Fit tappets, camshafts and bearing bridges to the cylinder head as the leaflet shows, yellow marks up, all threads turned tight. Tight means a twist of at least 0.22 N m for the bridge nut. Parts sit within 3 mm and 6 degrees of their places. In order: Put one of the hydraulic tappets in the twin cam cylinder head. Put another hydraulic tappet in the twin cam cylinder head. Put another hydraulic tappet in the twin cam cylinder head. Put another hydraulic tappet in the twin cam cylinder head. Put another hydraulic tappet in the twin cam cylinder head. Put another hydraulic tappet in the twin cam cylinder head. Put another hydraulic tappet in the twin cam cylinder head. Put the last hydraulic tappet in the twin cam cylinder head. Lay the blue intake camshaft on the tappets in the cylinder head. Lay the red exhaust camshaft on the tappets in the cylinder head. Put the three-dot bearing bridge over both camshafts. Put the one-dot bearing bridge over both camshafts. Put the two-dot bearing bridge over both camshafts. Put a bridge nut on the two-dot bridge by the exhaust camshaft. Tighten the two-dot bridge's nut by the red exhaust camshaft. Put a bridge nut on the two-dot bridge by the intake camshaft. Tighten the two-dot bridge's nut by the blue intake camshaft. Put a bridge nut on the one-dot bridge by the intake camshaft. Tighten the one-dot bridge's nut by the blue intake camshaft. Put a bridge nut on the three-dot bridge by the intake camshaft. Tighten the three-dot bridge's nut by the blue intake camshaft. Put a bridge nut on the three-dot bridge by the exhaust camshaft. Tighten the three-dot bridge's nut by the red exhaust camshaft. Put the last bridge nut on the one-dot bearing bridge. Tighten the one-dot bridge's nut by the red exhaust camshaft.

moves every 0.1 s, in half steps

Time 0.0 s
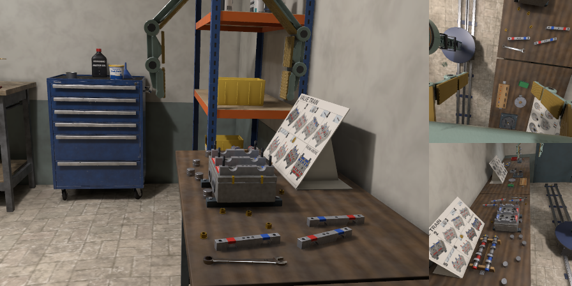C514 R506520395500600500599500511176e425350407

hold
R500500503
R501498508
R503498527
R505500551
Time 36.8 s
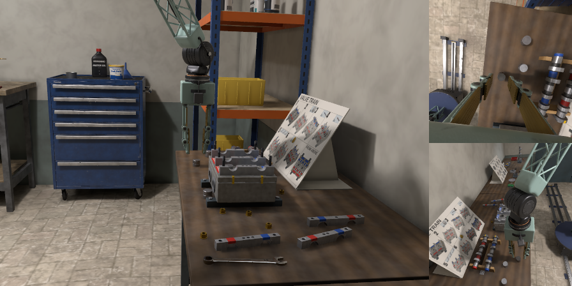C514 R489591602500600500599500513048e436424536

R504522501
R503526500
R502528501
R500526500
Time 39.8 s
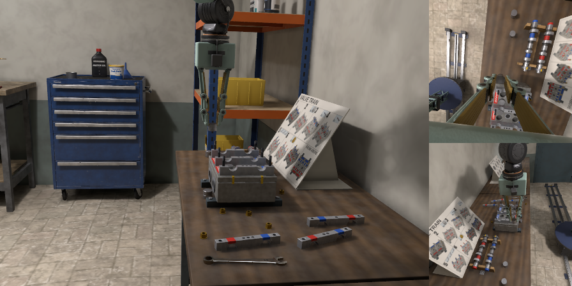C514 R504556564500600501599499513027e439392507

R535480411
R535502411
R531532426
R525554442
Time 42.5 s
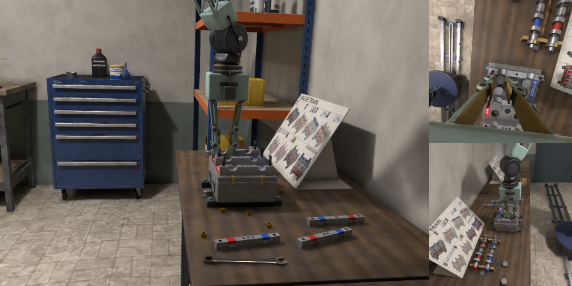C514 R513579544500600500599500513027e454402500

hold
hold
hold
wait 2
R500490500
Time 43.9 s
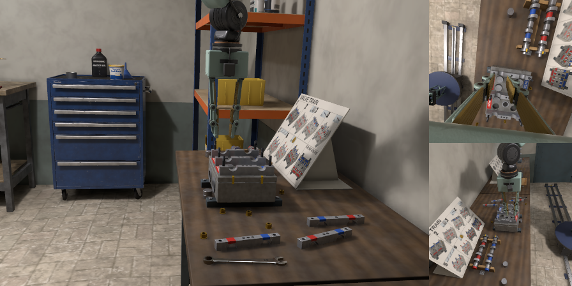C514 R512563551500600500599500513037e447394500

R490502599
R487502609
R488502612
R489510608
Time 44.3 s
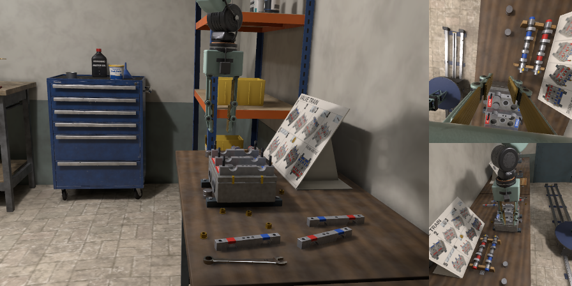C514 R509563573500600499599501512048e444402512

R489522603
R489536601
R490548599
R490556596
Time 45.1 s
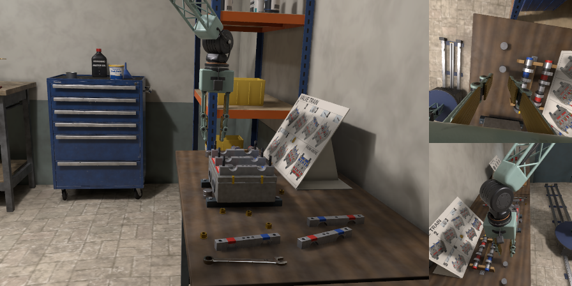C514 R505581611499600498599501513048e442434536

R498548526
R501536508
R502524501
R501514498
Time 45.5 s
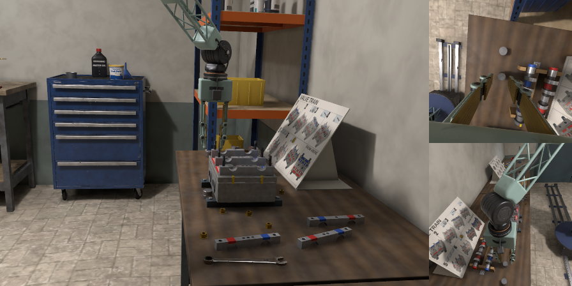C514 R505589615500600499599500513048e442440539

hold
hold
R502500501
hold
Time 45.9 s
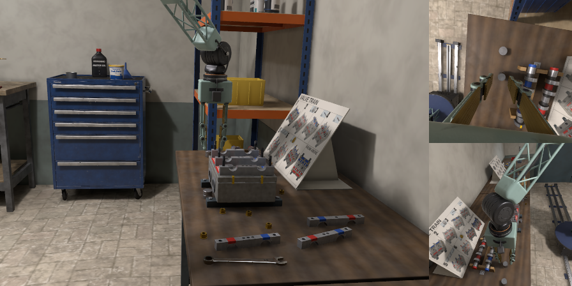C514 R505590615500600500599500513048e442440539

R500502500
hold
hold
R501508498
R503514500
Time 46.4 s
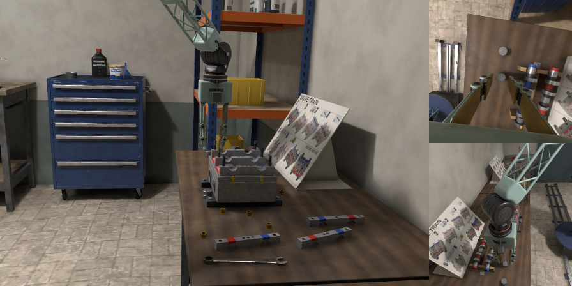C514 R505591615500600500599500513048e443440539

R504524498
R504526498
R503526500
R502524501
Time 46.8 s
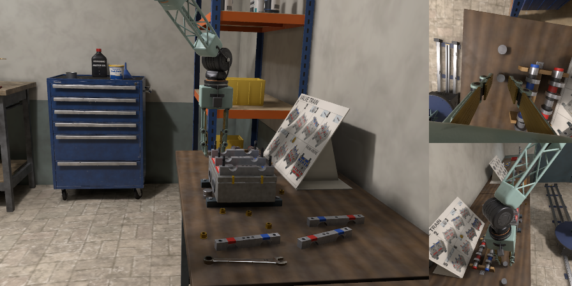C514 R506596614500600500599500513048e444444540

R500520500
R500512500
R500504500
hold
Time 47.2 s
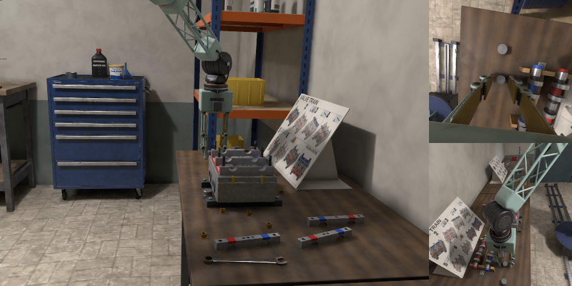C514 R506599614500600500599500513048e444447540

R500500500500500500470
hold
hold
hold
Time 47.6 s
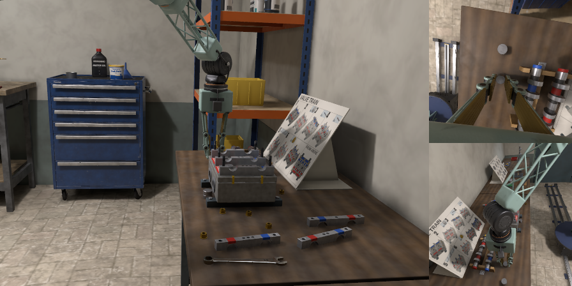C514 R506599614500600500599500513027e444446540

hold
hold
R500500500
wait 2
R500494500
R501486498
R504470488
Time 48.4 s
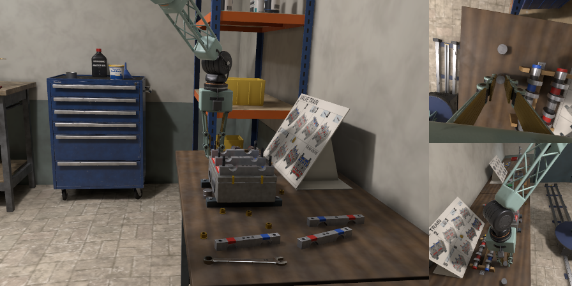C514 R506598614500600500599500513027e444445540

R509456474
R514444453
R520440435
R524440419
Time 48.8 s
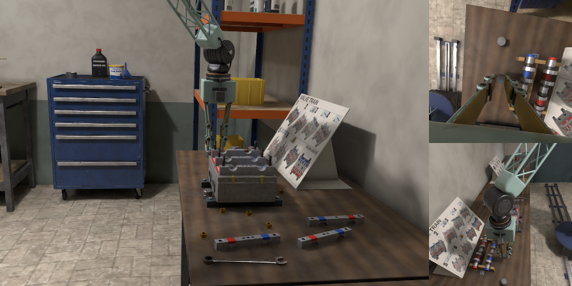C514 R509587605501600501599499513027e445433533

R530442411
R530444408
R530446408
R530444408
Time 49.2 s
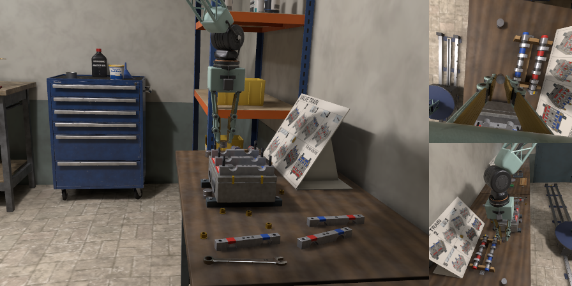C514 R515575586501600502599499513027e448417521

R531446406
R532452405
R530462403
R533474400
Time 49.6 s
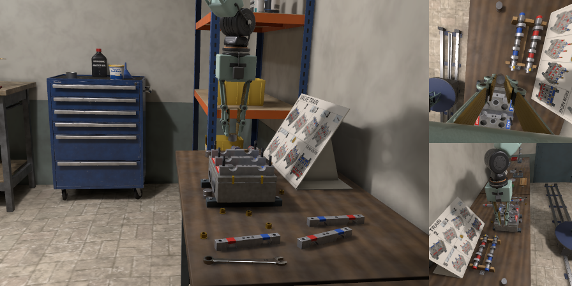C514 R521565566500600501599499513027e451405507

R535488397
R536496395
R535500394
R532498397
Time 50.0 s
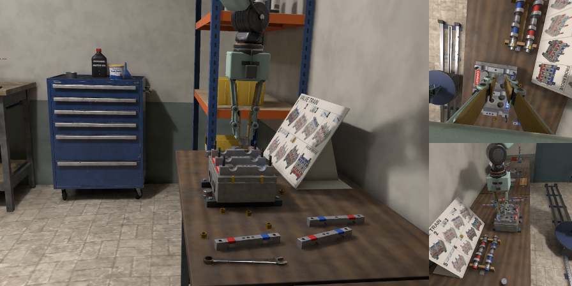C514 R528563544500600501599500513027e456400495

R530498403
R525502417
R521504436
R515518459
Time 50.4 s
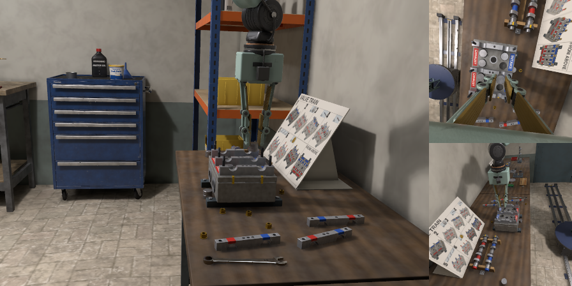C514 R534564527500600501599500513027e460397484

R506532477
R503542492
R500538497
R500524500
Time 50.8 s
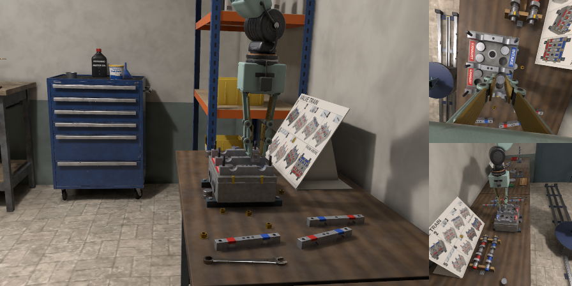C514 R535570524499600500599501513027e463402485

R500512500
hold
R500502500
hold
hold
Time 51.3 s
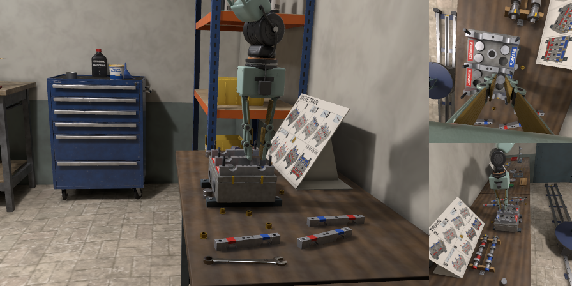C514 R535573523500600500599500513027e464402485

R500504500
R502510501
R503516500
R500518500
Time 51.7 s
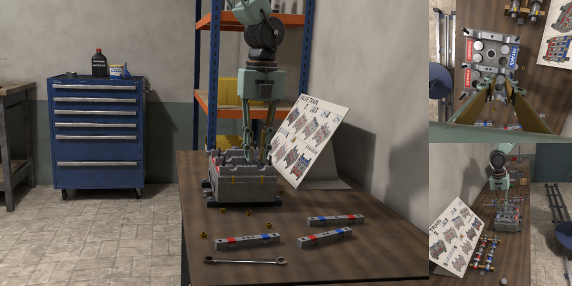C514 R535575523500600500599500513027e465404485

R500518500501502498500
R500516500
R500512500
R500508500
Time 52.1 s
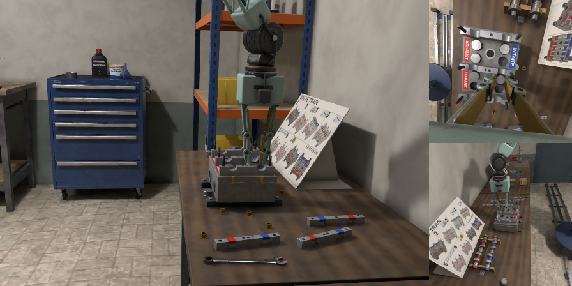C514 R535578524500600500599500512027e466406486

R500504500
hold
hold
R500500500500500500510
hold
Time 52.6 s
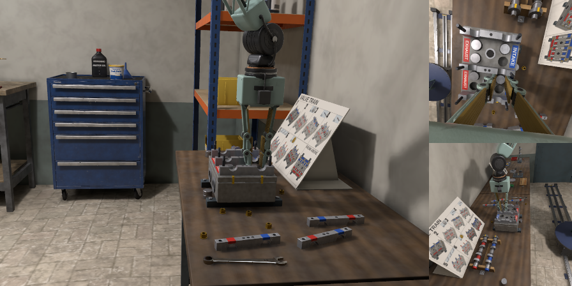C514 R535579524500600500599500512028e466406486

hold
hold
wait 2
R500492500
R500480500
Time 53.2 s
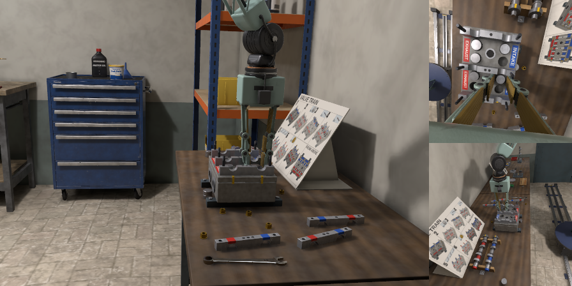C514 R535578524500600500599500512037e466406486

R500454500
R499432502
R497422510
R494428523
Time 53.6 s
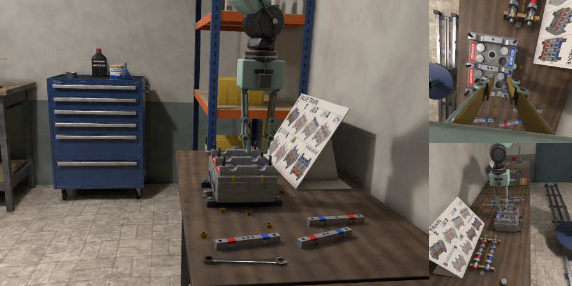C514 R535568524501600501599499512037e461398484

R487448545
R479470566499500502511
R472490586
R470500599
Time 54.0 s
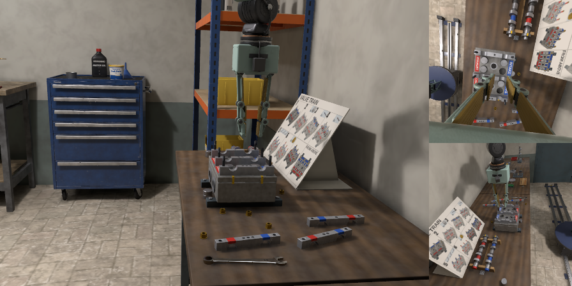C514 R532558534501600500599499512037e456396490

R468500605
R467502607
R467502604
R468502605
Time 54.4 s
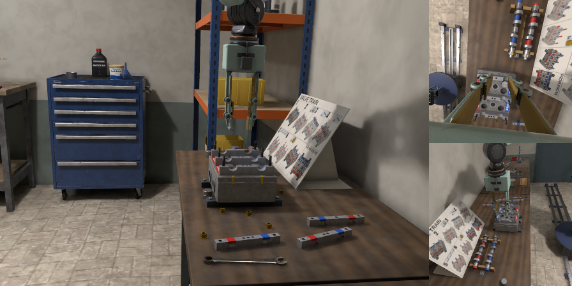C514 R524558559500600499599500512048e451401503

R468500605
R468500605
R468502605
R469504604
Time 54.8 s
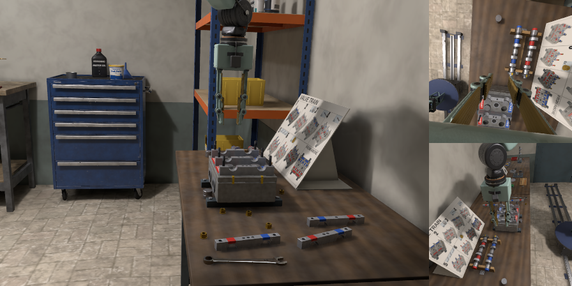C514 R518558581500600499599500512048e446408515

R469512601
R470520599
R471534595
R472546593
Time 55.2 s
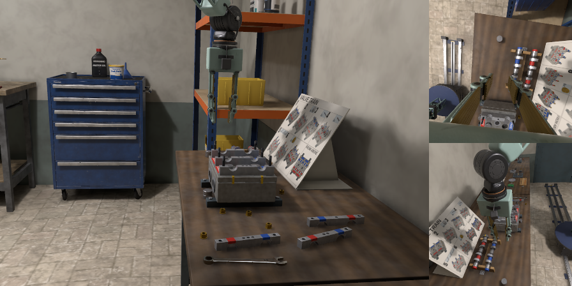C514 R511562603500600499599500512048e442419528

R473554592
R474556590
R474558587
R476558584
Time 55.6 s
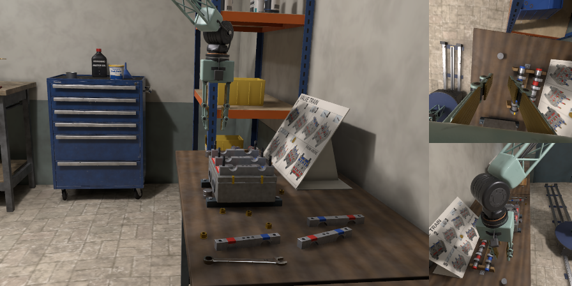C514 R505573622500600498599501512048e440437540

R478560575
R481560563
R488554543
R494544525
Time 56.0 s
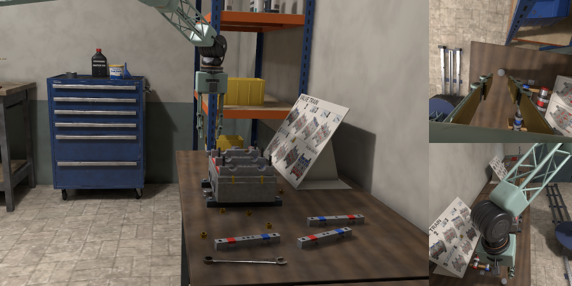C514 R501584634500600498599501512048e437455548

R500532510
R500522503
R501512498
hold
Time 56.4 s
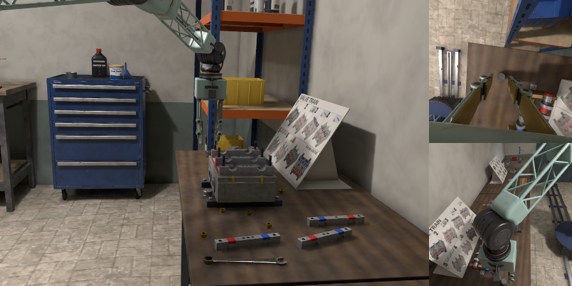C514 R501590636500600499599500512048e437458549

hold
R500500500
hold
hold
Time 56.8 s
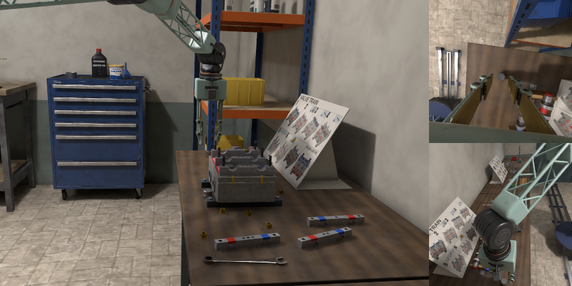C514 R501590636500600500599500512048e437458549

R500508500500498500500
R502514501
R503524500
R503528500
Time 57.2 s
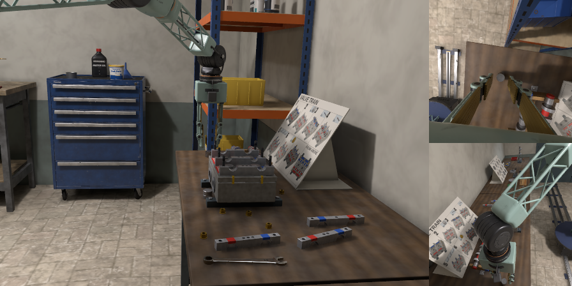C514 R501594636500600500599500513048e438460549

R500528500
R500524500
R500516500
R502514501
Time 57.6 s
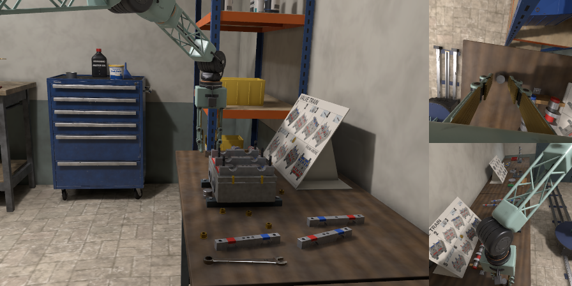C514 R501598636500600500599500513048e438464550

hold
hold
R500500500500500500470
hold
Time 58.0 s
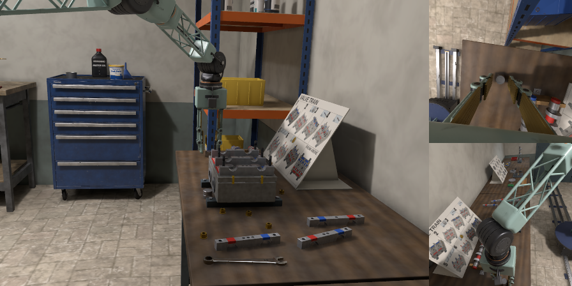C514 R501599636500600500599500513046e438465550

hold
hold
hold
hold
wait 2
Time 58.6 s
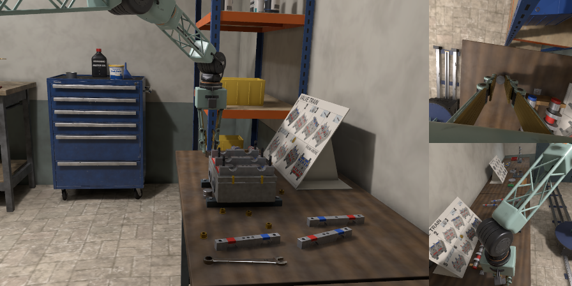C514 R501599636500600500599500513027e438465550

R498494499
R500486497
R503470492
R507456480
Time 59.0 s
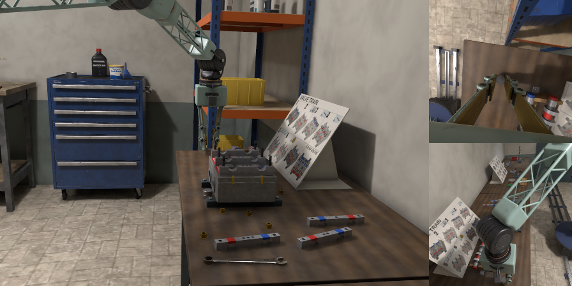C514 R502595635501600500599499513027e438461549

R514444461
R519440442
R524440426
R527442416
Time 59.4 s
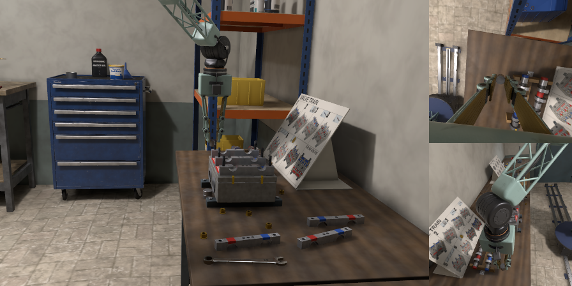C514 R506583622501600501599499513027e440443542

R528444410
R528444410
R530444411
R531444409
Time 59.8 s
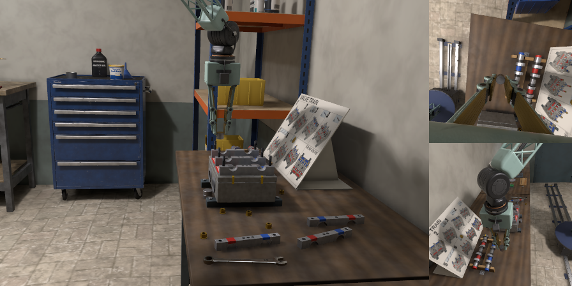C514 R511573606501600502599499513027e444425530

R531448409
R530452408
R531464406
R533476403
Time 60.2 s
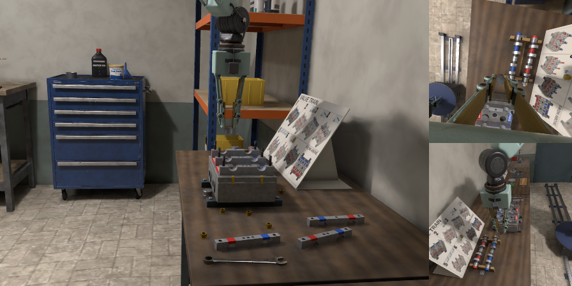C514 R517563586501600501599499512027e447411518

R534488401
R535496397
R533500396
R533500396
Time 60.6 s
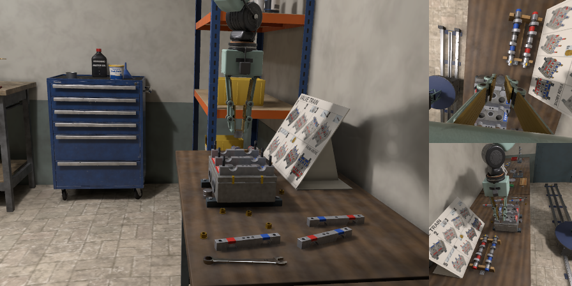C514 R525562562500600501599500513027e452404506

R534500399
R532504405
R527520416
R522530432
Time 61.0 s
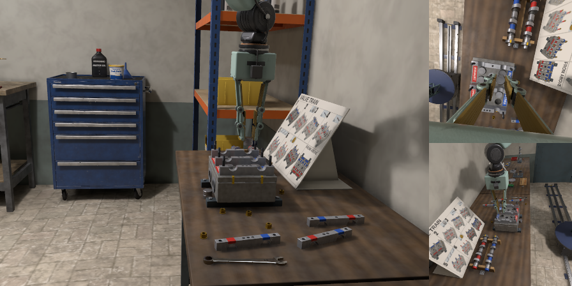C514 R532564542500600501599500513027e457401494

R517538453
R508540471
R502532487
R501522496
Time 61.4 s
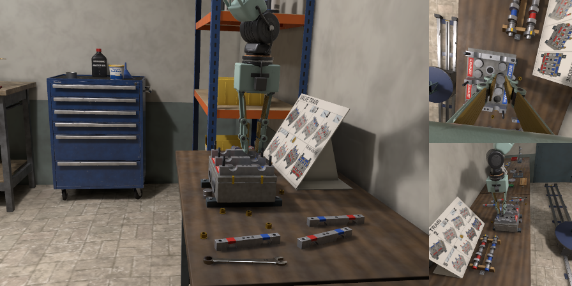C514 R534572537500600500599500513027e461405492

R500510500
hold
hold
R502500501
hold
